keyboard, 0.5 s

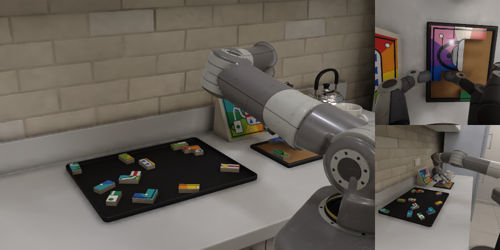R 298 524 1392, 26 96 9, 47 -5 -88, 26, tips 0 -26 158, 30 125 157, 0 23 160, -30 124 158. Base. Camera 562, 0 33 94, 100 1 0

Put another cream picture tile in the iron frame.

> a55 r15 s62 k2 e11 j6 x1
